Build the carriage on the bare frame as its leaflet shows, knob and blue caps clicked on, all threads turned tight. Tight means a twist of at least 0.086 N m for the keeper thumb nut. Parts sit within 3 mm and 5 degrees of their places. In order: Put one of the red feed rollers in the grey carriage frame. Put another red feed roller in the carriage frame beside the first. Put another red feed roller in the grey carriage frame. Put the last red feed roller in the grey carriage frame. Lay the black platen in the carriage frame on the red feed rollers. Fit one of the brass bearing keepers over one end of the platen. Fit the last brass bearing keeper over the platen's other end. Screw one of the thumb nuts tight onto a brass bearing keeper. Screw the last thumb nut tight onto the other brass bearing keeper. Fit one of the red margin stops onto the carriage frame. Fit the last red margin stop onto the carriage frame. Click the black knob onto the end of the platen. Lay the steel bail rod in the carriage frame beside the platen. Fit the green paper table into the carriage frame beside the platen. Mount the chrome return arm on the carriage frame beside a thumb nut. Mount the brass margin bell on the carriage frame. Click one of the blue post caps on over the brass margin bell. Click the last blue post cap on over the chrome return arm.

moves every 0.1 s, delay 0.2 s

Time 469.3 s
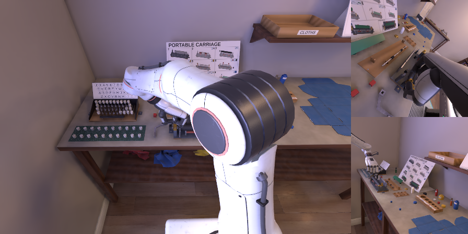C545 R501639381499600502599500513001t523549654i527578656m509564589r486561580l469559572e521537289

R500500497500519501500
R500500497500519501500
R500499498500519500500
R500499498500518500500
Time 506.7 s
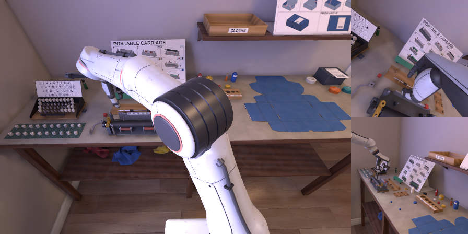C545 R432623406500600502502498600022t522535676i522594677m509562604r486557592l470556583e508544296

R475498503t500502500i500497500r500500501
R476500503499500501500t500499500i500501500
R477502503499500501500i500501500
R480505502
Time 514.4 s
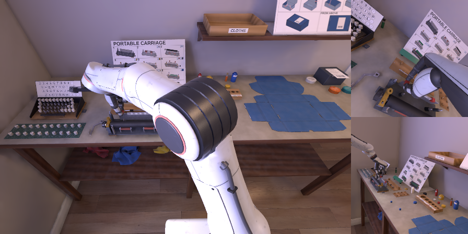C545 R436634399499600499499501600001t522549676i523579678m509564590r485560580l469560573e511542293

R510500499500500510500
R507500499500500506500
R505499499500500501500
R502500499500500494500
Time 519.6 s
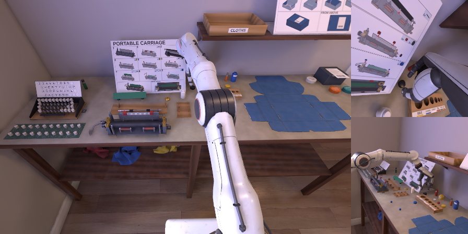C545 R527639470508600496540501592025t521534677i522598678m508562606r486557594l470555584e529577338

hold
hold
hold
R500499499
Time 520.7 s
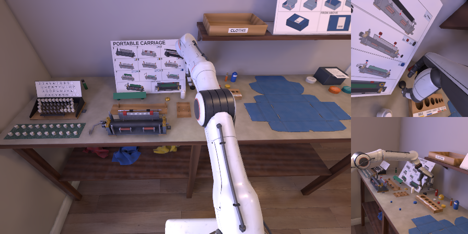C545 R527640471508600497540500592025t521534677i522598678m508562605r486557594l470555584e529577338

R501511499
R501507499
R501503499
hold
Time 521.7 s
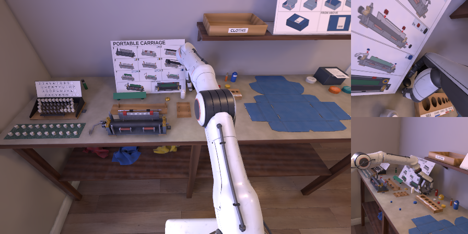C545 R527648471508600497540500592025t521534677i522598678m508562605r486557594l470555584e529577338

Rt500504500i500495500
Rt500504500i500495500
Rt500504500i500495500
Rt500504500i501495500
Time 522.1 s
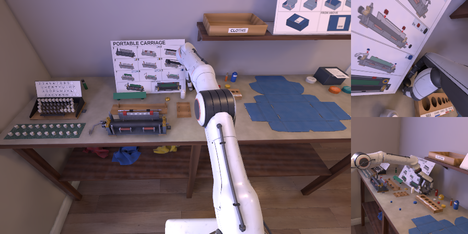C545 R527648471508600497540500592017t521540677i521594678m509562605r486557594l470555584e529577338

Rt500501499i500497499
Rt501506498i501493498m500500498r500500498l501500498
Rt501511497i501489497m500500495r500500496l501501496
Rt501512497i501489497r500500496
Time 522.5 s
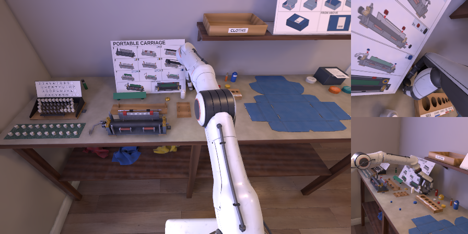C545 R527648471508600497540500592014t521541677i522591678m509562605r486557594l470555584e529577338

Rt501512497i501489497m500500495r500500496l501501496
Rt501512497m500500496r500500496l501501497
Rm500500496r500500496l501501497
Rm500500496r500501496l500501497
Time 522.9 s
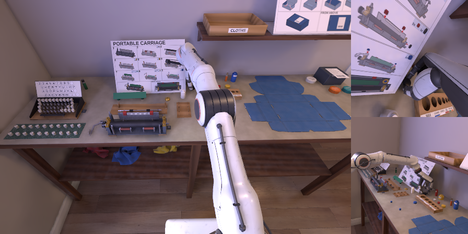C545 R527648471508600497540500592012t521543676i522590678m509562599r486557588l470557580e529577338

R500498499m500500496r500501496l500500497
R501492497m500500496r499501496l500500497
R501485494m500500496r499501497l500501497
R503477487
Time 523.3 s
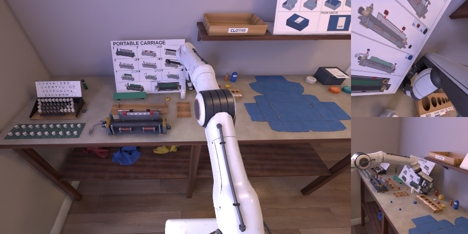C545 R527648471508600497540500592012t521543676i522590678m509562594r486558583l470558576e529577338

R504476480500498500500m500501497r500502498l500501498
R505478475500491500500
R505484472500482500500
R505492468500475500500m500501499r499502499
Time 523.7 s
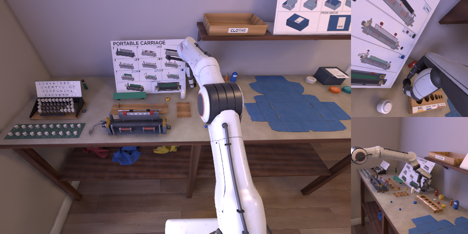C545 R529638463508600498534499594013t521543676i522590678m509563590r486559580l469559572e531564329

R505497465499471500500
R505499467499473501500
R505499471499475501500
R505499472499476501500
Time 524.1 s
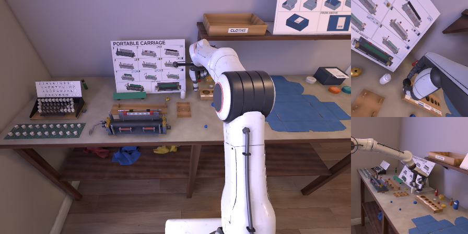C545 R530636451510600501500499600013t521543676i522590678m509564589r485561579l469559572e535552318

R505499474499477501500
R505500473499477502500
R505500473499476502500
R504500473499476501500
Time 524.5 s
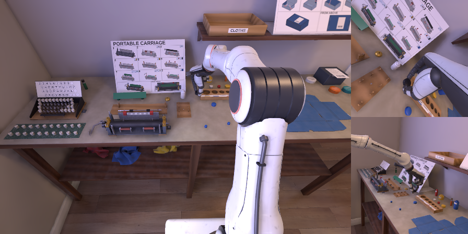C545 R532636438509599505461500592013t521543676i522590678m509564589r485561579l469559572e541544307

R504504471499475501500
R505511469499473501500
R504518477499479501500
R502524487499488501500
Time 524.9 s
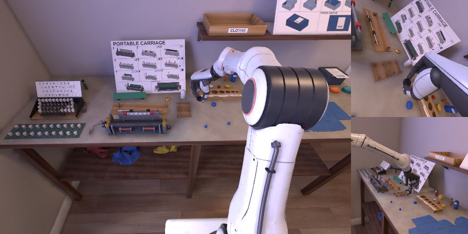C545 R534639425508599508429500571013t521543676i522590678m509564589r485561579l469559572e545541303

R501523494498495501500
R501514498
R500506499
R500502499
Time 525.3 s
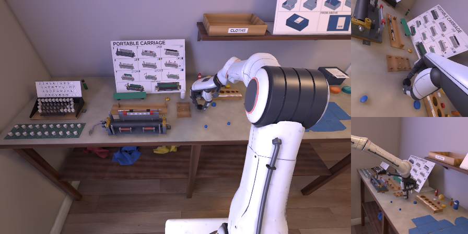C545 R535647422506599508422500562013t521543676i522590678m509564589r485561579l469559572e546543306

R500501499
hold
hold
R500499499t501508498i501493498
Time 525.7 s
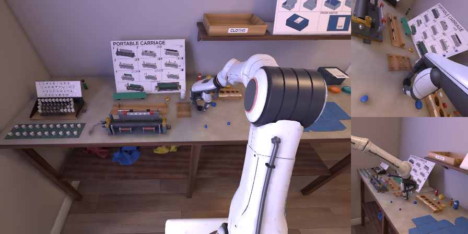C545 R535648422506600508422500562013t521543676i522590678m509564589r485561579l469559572e547544307

R501498499t500502500i500498500
Rt500499500i500501500
R500498499501500499500t500498500i500501500
R499498498506500496500t500498500i500502500
R498499497510500492500t500498500i500502500
R497499495513500489500t500496500i500505500m500500503r500499502l500499502
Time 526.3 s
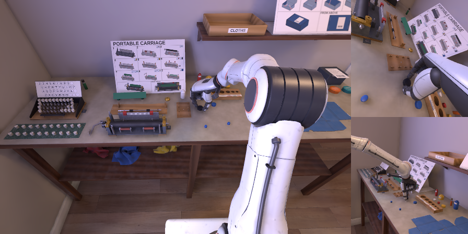C545 R535648422507599509422500562016t521541676i521592678m509564589r485561579l469559572e547543306

R497499495515500488500t500496500m500495506r501495505l501496504
R496500495516499488500m500499508r500497508l501497507
R497502496515499489500m500499510r500499505l501499505
R499503496509500492500t501499500m500503507r500500504l501500503
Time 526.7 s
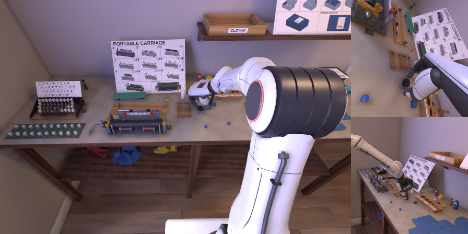C545 R534648422525592532422500562021t521536676i521597678m509561594r486557585l469555576e542537295

R501503497504500496500m500500507r500500503l501500502
Rt500499500m500500503r500500503l501500502
Rm500500503r500500503l500500502
Rm500500502r500500503l500500503
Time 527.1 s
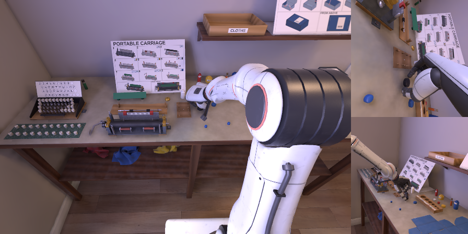C545 R534649422532586540422500562023t522536676i522598678m509562603r486557589l470556580e541536292

Rr500500503
R500500499l501500503
R500501499
R500502499r500500501
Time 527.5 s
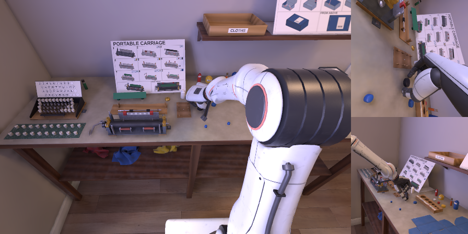C545 R534649422531586540422500562023t521536676i522598678m509562605r486557593l469555583e541536292

hold
hold
R501501500
R501500501
hold
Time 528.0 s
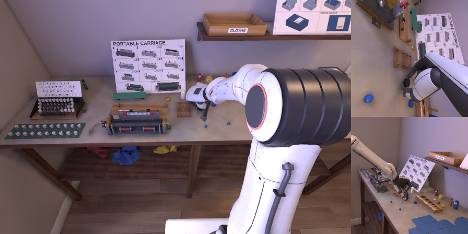C545 R534649422531586540422500562023t521535676i521597678m509562605r486557594l470555585e541536292

R501500500i499501500
hold
hold
Rt500504500i500495500
hold
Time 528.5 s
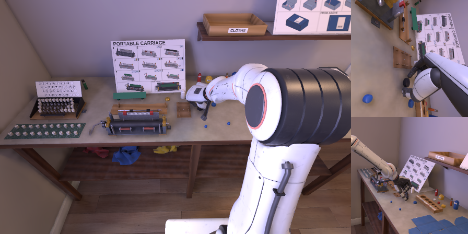C545 R534649422531586540422500562023t521536676i521598678m509562605r486557594l470555585e541536292

hold
Rt500503500i500494500
Rt500503500i501494500
Ri501494500
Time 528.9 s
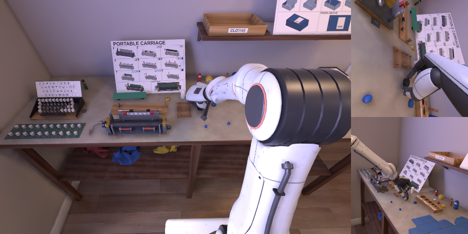C545 R534649422531586540422500562018t521539676i521594678m509562605r486557594l470555585e541536293

R501500499t500503500i501493499
Rt500505499i501492498m500500499r500500499l500500499
Rt501512497i502486496m500500496r500500496l500500496
Rt502519495i503481494m500499495l501500496
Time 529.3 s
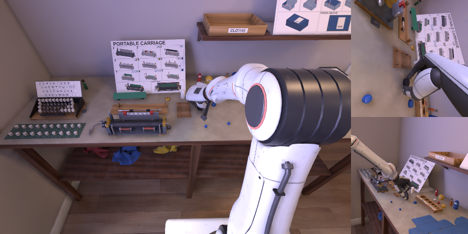C545 R534649422531586540422500562014t521541677i522590679m509562605r486557594l470555585e541536292

Rm500500495r500500496l501501496
Rt502519495i503481494m500500495r500500496l501501496
Rm500500496r500500496
Rm500500496r500501496l501501497
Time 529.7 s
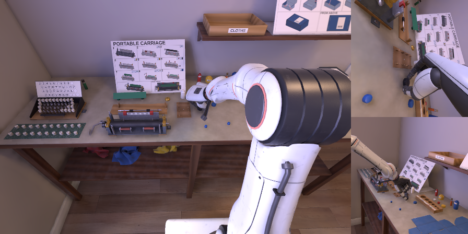C545 R534649422531586540422500562012t521542676i522589678m509562599r486557589l470556580e541536292

Rm500500496r500501496l500501497
R501494499m500500496r499501496l500501497
R501485499m500500496r499501496l500501497
R501471500
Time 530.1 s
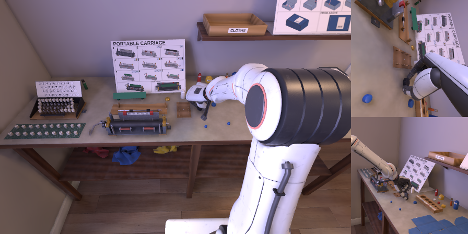C545 R534649422531586540422500562012t521542676i522588678m510562594r486558584l470557576e541536292

R500459499t502513497i502487497m499501497r500502498l500501498
R497455496497502503500t502515496i502486496m499502498r500502498l500501498
R493455491492506509500t502513497i502487497
R489466484486511516500t502515496i502485496m500501499r499502499
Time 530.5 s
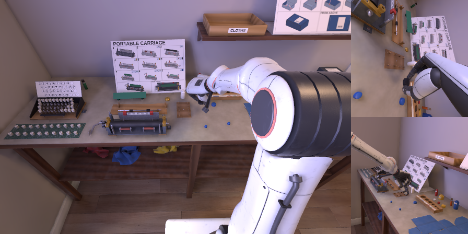C545 R534633422530587539422499563013t521542676i522589678m509563590r486560580l469559573e541534285

R486480479481514523500t502517495i502483495
R483492476479515527500t502519495i503481494
R483498475480516529500
R483500473483516531500
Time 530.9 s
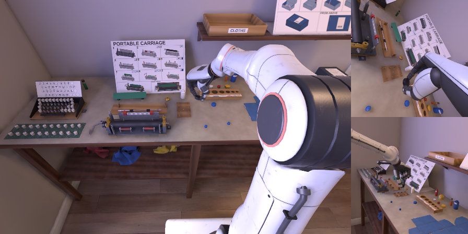C545 R528624414510598516434495575013t521542676i522589678m509564589r485561579l469559572e541533283

R483501472485516533500
R483501471487516533500
R483503471489516533500
R482506469492516534500
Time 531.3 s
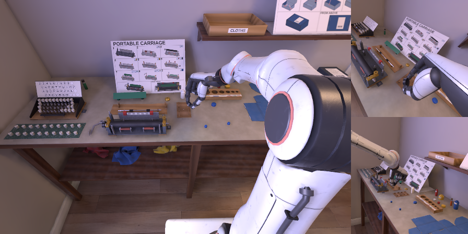C545 R518624401465594494457490590013t521542676i522588678m509564589r485561579l469559572e543533282

R482509468494516535500
R485518472496514531500
R489530480498511523500
R490537487499507515500
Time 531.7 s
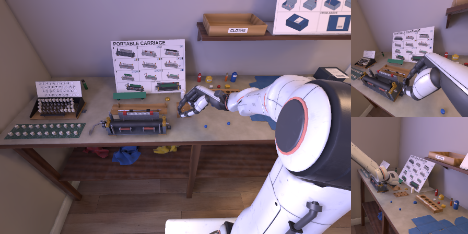C545 R507627387421561500489486598013t521542676i522588678m509564589r485561579l469559572e545532278

R488534494
R489524498
R495511499
hold
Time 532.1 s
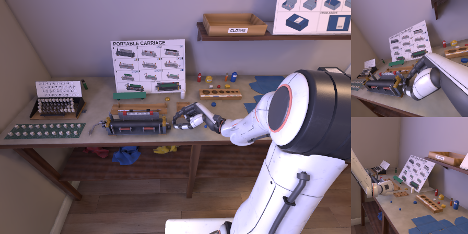C545 R502639384413549505497485599013t521542676i522588678m509564589r485561579l469559572e547534287

Rt502513496i502487496
Rt502508498i501492498r500500499
R498499499
R494499499
